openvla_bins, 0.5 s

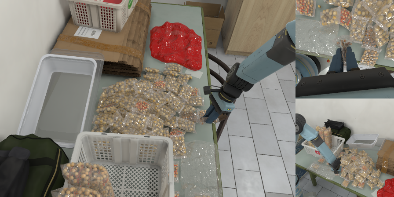R 245 80 1066, -38 69 61, -25 -71 65, 14. Camera 936, 5 -68 -73

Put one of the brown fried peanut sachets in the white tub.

114 118 119 129 129 130 35
